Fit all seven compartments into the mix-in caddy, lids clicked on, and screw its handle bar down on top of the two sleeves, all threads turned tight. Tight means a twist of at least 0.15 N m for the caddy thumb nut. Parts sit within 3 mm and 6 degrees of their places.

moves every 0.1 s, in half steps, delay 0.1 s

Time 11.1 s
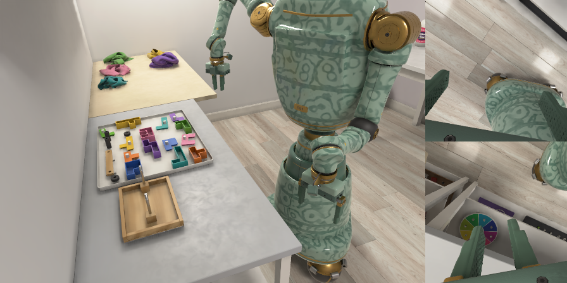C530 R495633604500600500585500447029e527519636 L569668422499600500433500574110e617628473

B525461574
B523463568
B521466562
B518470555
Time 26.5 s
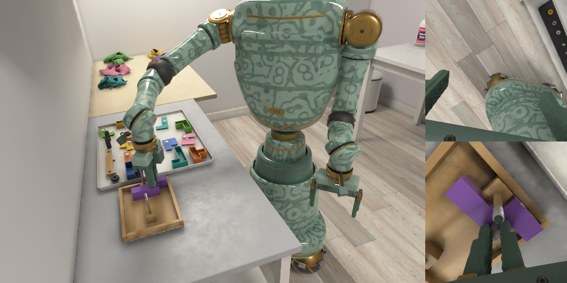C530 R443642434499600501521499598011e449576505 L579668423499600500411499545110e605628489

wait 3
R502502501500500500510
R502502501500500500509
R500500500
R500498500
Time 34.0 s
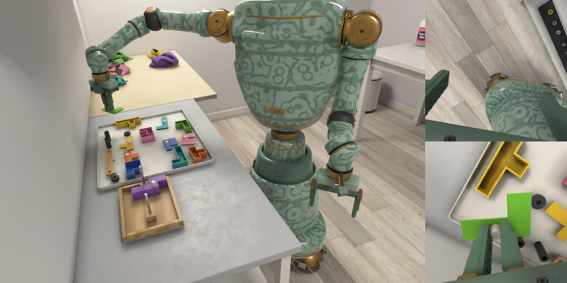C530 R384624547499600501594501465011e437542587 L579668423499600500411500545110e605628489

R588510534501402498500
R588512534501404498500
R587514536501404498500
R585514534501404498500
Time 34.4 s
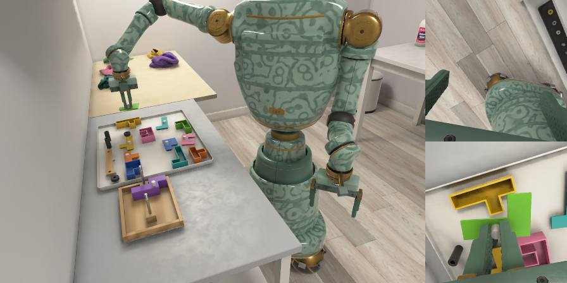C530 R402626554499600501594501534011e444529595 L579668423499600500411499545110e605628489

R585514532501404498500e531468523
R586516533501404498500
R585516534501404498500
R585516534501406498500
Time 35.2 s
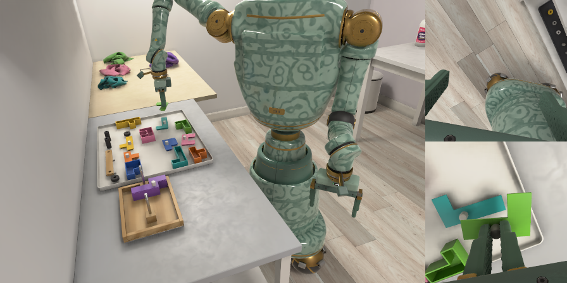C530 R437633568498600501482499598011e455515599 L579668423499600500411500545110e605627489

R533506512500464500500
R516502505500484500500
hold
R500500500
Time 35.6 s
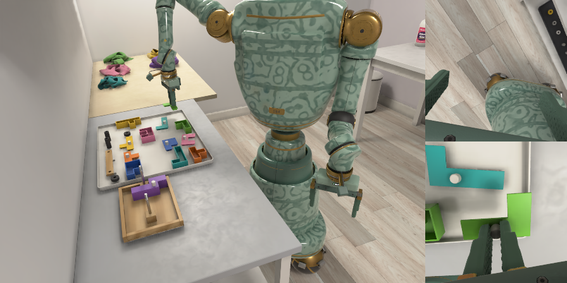C530 R445634571499600500454499589011e455513598 L579668423499600500411500545110e605627489

R500500500500500500500
B501501500
B504508500
B510521500
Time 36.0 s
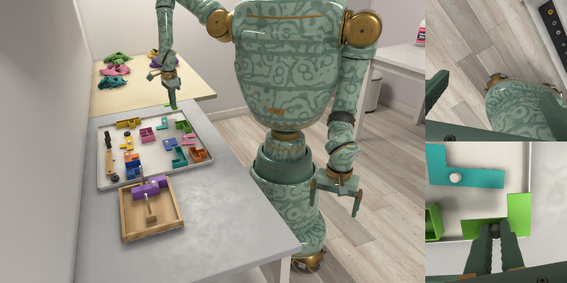C530 R446635571499600501454499589011e455513598 L579668423499600500411500545110e605627489

B516534499
B521544499
B524549499
B523547499
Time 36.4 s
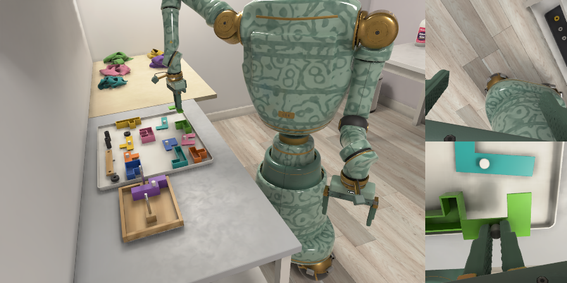C530 R454635560499600501454499589011e464513587 L587668411500600500411500545110e614627477

B519539498
B513528499
B506514500
hold
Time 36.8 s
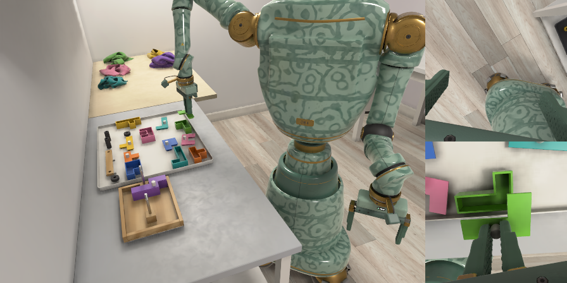C530 R466634545499600501455499589011e475513573 L598668396499600500411499546110e624627463

hold
hold
hold
hold
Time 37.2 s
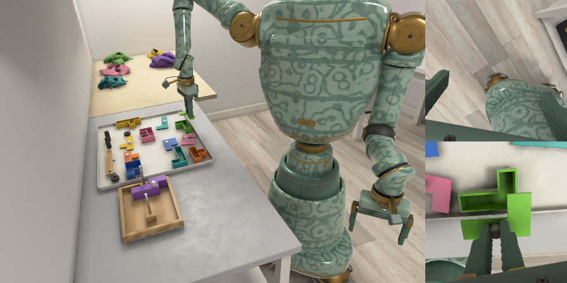C530 R466635545499600501455499589011e476513572 L599668396499600500411500546110e625627462

hold
R495506497
R491510492
R483518486
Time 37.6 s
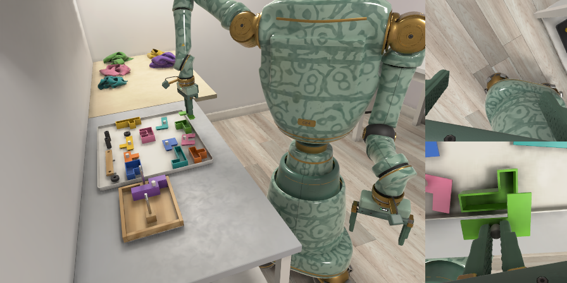C530 R466635544499600501455499589011e475514572 L599668396499600500411500546110e625627462

R478522486
R480522487
R488518490500498500500
R493514496
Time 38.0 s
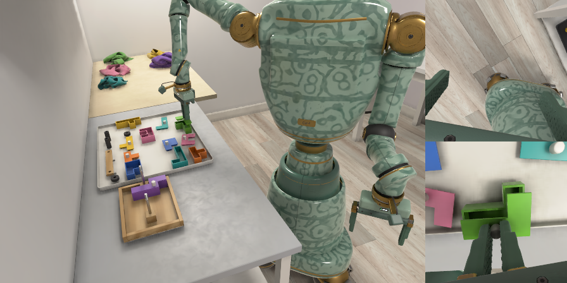C530 R462639542499600501455499589011e471519571 L599668396499600500411500546110e625627462

R498508499
R500506500
R502506501
hold
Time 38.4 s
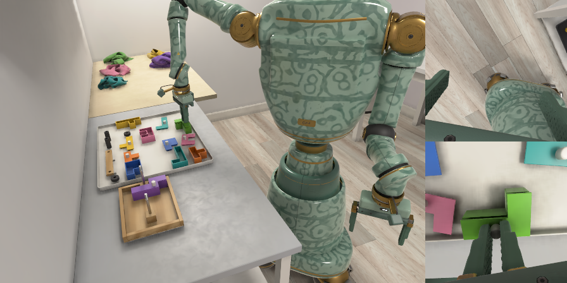C530 R461642541499600501454499589011e470522570 L599668396499600500411500546110e625627462

R500500500
hold
hold
R503504499
R503506499
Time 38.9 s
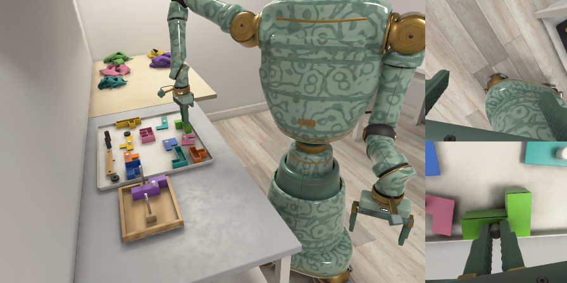C530 R461642541499600501454499589011e469522570 L599668396499600500411500546110e625627462

R500508500
R500510500
R500512500
R500514500
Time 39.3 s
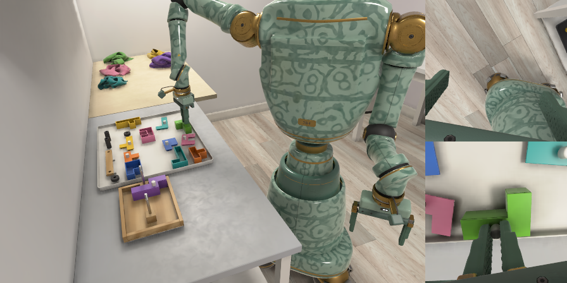C530 R461643541499600501454499589011e469523570 L599668396499600500411499546110e625627462

R500514500
hold
hold
R500486500
R500456500
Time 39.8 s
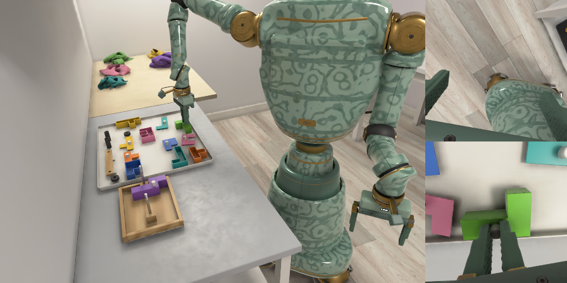C530 R461643541499600501454499589011e469523570 L599668396499600500411499546110e625627462

R498428492500504500500
R499420480500510500500
R495432453500520500500
R489446426500530500500
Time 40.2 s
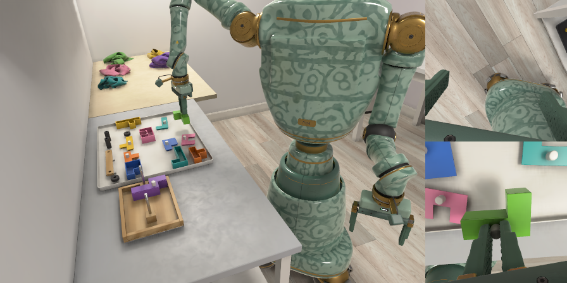C530 R461629538499600501459498591011e475513570 L599668396499600500411499546110e625627462

R486458402498538499500
R484468389498544499500
R483474384500548500500
R483476384500548500500
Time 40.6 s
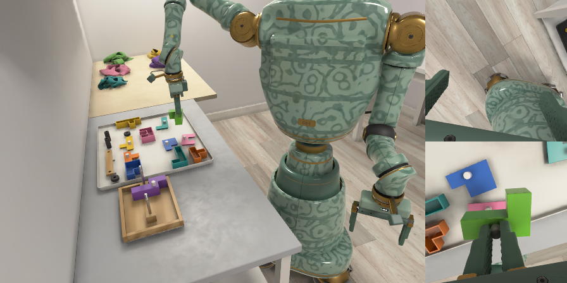C530 R458621516499600501487498599011e471515568 L599668396499600500411500546110e625627462

R484478382498546499500
R483482384497546501500
R483484388499544502500
R483486395499544502500
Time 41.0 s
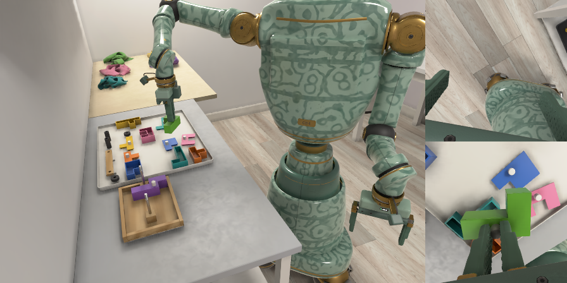C530 R454617492500600502521498598011e459533560 L599668396499600500411500546110e625627462

R482486397499546502500e475688421
R484486389500546500500e485642387
R486484379500544500500e486576371
R488488377499546502500e488526372
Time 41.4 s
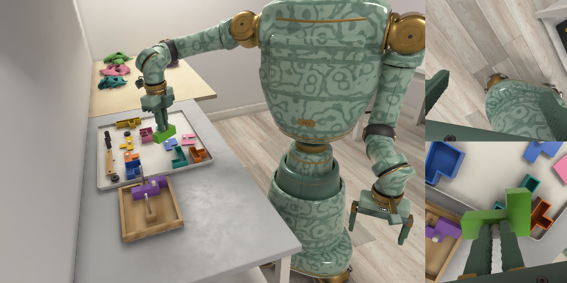C530 R451614469501600501552498585011e453568543 L598668396499600500411500546110e625628462

R484490379499546504500e493496380
R482492383501546503500e499480385
R483494388499544502500e505474393
R483496398498540503500e511472404
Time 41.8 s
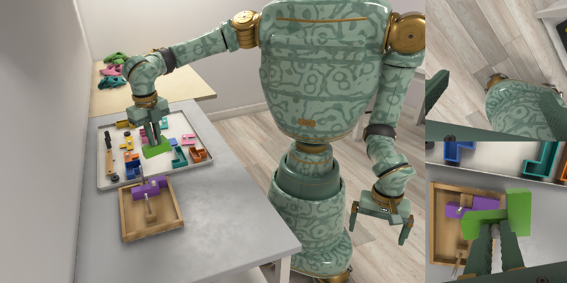C530 R448612443502600502578497562011e451569516 L599668396500600500411500546110e625627462

R485498421498530503500e513478425
R490498450498520503500e512486453
R492500476498510503500e507492478
hold
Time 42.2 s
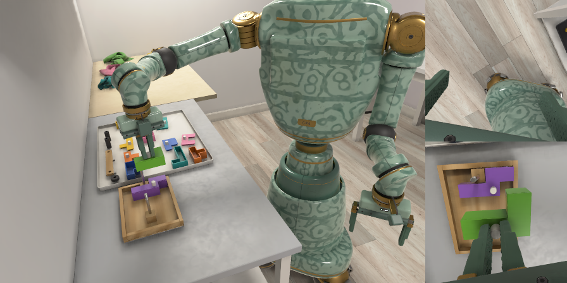C530 R446612428501600501589499545011e454565499 L599668396499600500411500546110e625627462

hold
R499498502
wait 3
R499496502
hold
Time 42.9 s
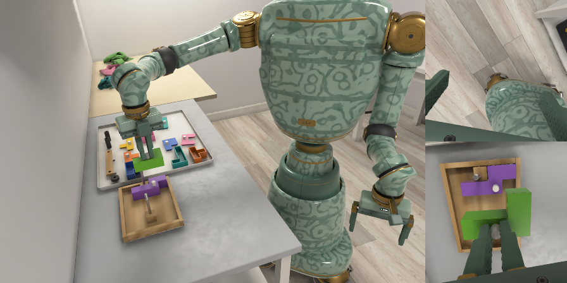C530 R445612428500600501589499545011e454565498 L599668396499600500411500546110e625627462

R502498501
hold
R502502501
R502508501
R503516499
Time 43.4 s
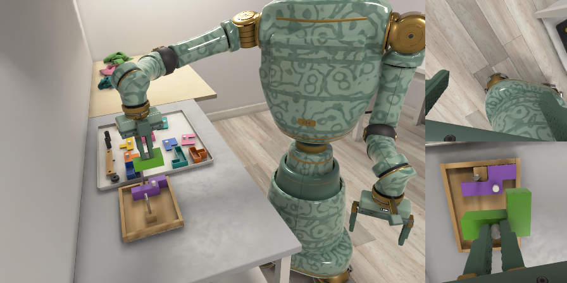C530 R445612428500600501589499545011e454565499 L599668396499600500411499546110e625627462

R504532501
R504546501
R502554501
R502556501
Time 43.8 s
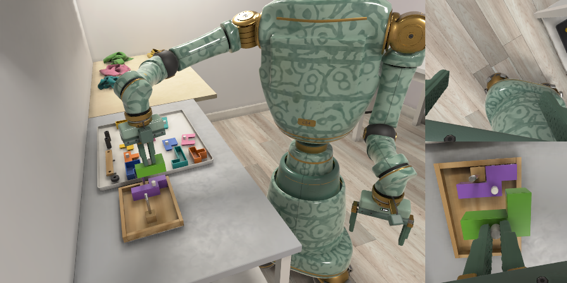C530 R446619428500600501589499545011e455568499 L599668396499600500411499546110e625627462

R502552501
R502546501
R502532501
R500518500
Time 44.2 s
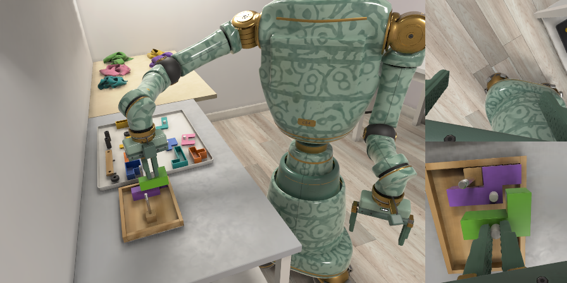C530 R446630428500600501589499545011e457574499 L599668396499600500411500546110e625627462

hold
hold
R501498503
hold
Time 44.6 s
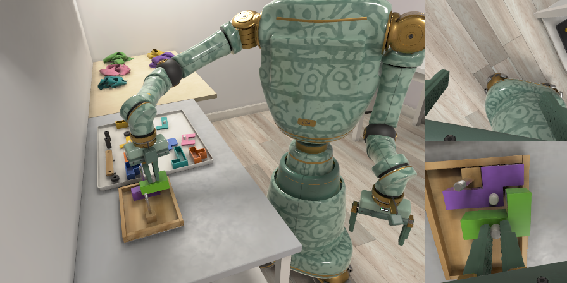C530 R446633428500600501589499545011e457575499 L599668396499600500411499546110e625627462

hold
hold
R500500500
R501502498
R501504498502502501500
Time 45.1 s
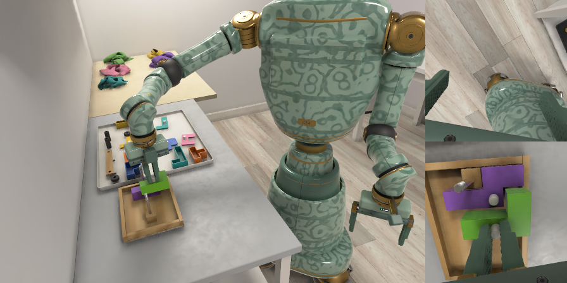C530 R446633428500600501589499545011e457575499 L599668396499600500411500546110e625627462

R500506500
R500508500
R500508500
R500508500
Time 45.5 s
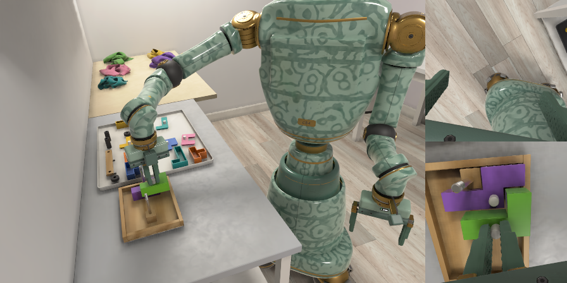C530 R446635428500600502590500544011e458576498 L599668396499600500411500546110e625627462

R502508501
R502508501
R500508500
R500510500
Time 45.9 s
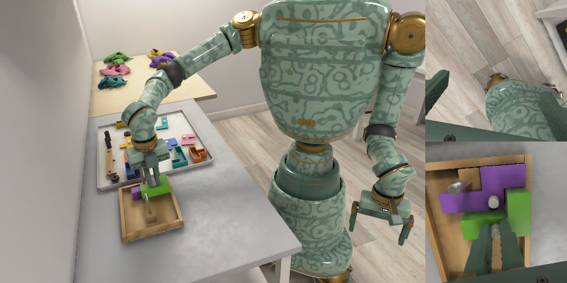C530 R446637428500600502590500544011e458577498 L599668396499600500411500546110e625627462

R502508501
R501506503
R499508502
R500510500
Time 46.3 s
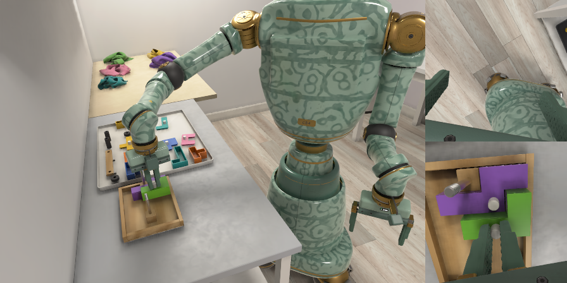C530 R446639428500600502590500544011e459578498 L599668396499600500411499546110e625627462

R500510500
R502510501
R502508501
R502506501
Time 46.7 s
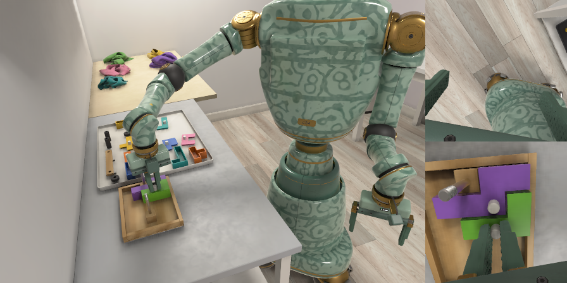C530 R446641428500600502590500544011e459579497 L599668396499600500411500546110e625627462

R502504501
R500504500
hold
hold
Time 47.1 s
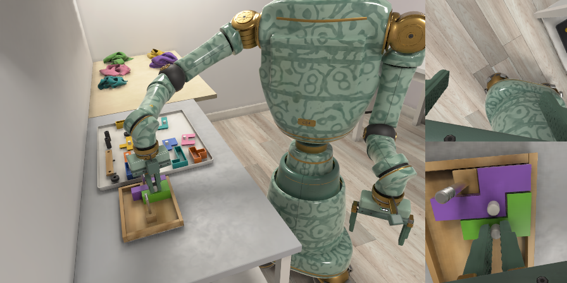C530 R446642428500600502590500544011e460579497 L599668396499600500411499546110e625627462

R500502500500498500510
R500502500500498500509
hold
hold
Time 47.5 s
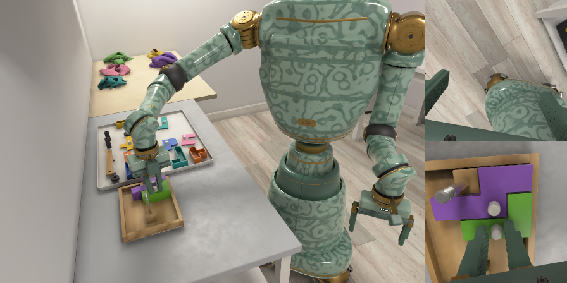C530 R446643428500600502589500545020e460579497 L599668396499600500411500546110e625627462

hold
hold
R502480501
R502460504
R503454514500498500500
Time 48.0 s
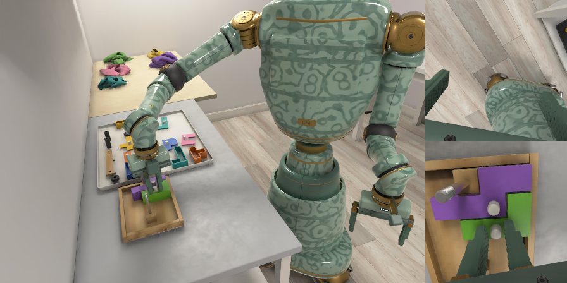C530 R446641428500600502589500545020e459579497 L599668396499600500411500546110e625627462

R504460531500494500503
R510474557500490500500
R514486584500486500503
R518496603501480498500
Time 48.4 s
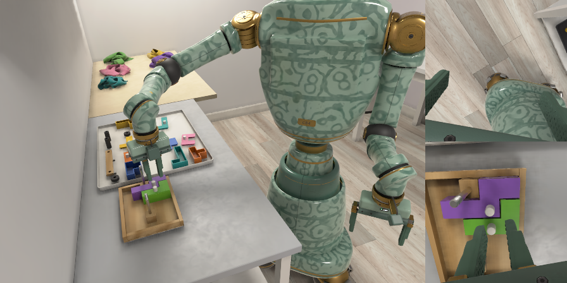C530 R447633434499600501587500548023e455575505 L599668396499600500411499546110e625627462

R520502611501478498500
R521508614501478498500
R521512617501478498500
R523512618500478500500
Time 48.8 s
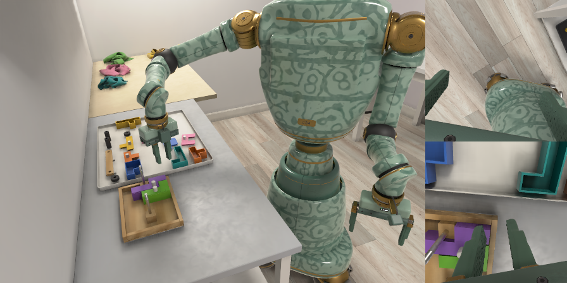C530 R451633457499600501579500561027e452571528 L599668396499600500411499546110e625627462

R523514618500478500503
R521514617501478498500
R521514617501476498500
R522514615501476498500
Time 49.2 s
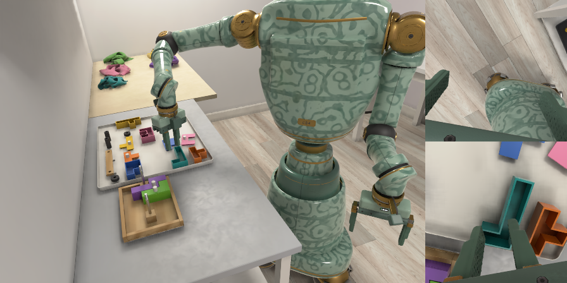C530 R455636481499600501568500573030e453559550 L599668396499600500411499546110e625627462

R523514614501478498500
R521512607501480498500
R517510595500482500500e529432536
R513508568500488500500e523456527
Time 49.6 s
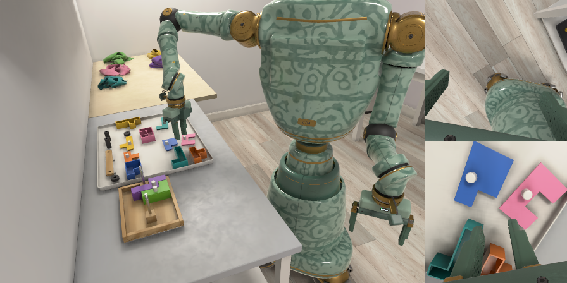C530 R460639505499600501556500583030e458541562 L599668396499600500411499546110e625627462

R509506542500492500500
R506504520501496498500
hold
R499500502
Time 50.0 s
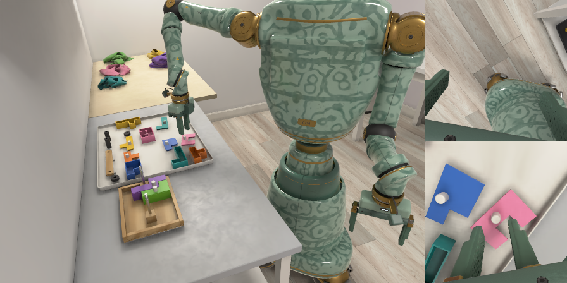C530 R462641516499600501550500587030e462534566 L599668396499600500411499546110e625627462

hold
hold
R500502500
R497508501
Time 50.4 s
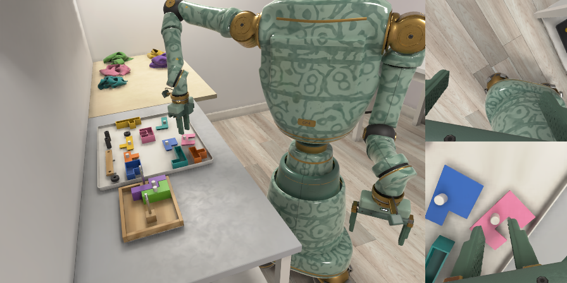C530 R462641516500600501550500587030e462534566 L599668396499600500411499546110e625627462

R497516501
R497522501
R499526502
R500526500
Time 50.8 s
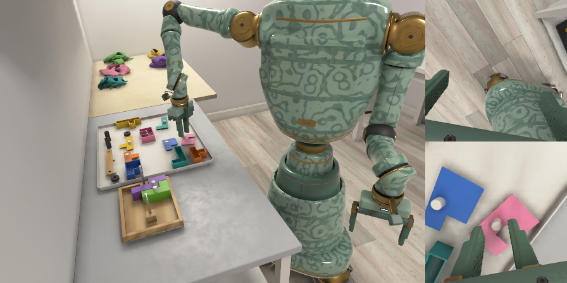C530 R461645516500600501550499587030e461536565 L599668396499600500411500546110e625627462

R500518500
R500510500
hold
hold
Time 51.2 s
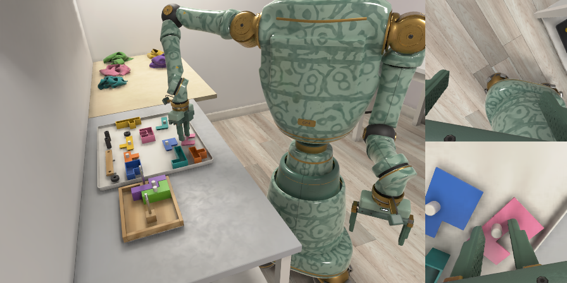C530 R461648516500600501550499587030e459540564 L599668396499600500411500546110e625627462

R500500500498500499470
hold
R499500502500500500500
hold
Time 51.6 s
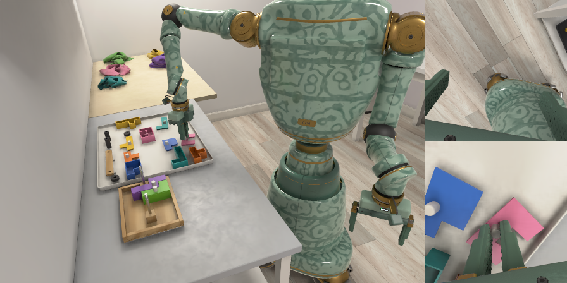C530 R461648516500600500550500587011e459540564 L599668396499600500411499546110e625627462

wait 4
R503500499
hold
R500502500
hold
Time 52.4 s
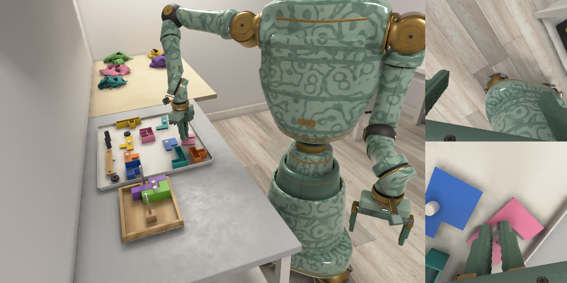C530 R461648516500600501550499587011e459540564 L599668396499600500411500546110e625627462

hold
R500470500
R500440500500498500500
R499422502500494500500
